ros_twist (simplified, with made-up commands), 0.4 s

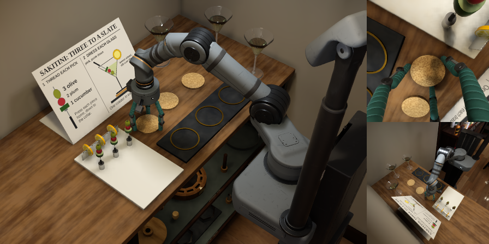R 624 20 12, -1 0 -100, 34 94 -1, 94. Camera -268 945 1369, 42 -54 -73, -78 -62 1

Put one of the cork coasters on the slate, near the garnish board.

twist: {linear: {x: -0.002, y: -0.001, z: 0.015}, angular: {x: 0.00, y: 0.00, z: 0.00}}
gripper: {position: 0.090}
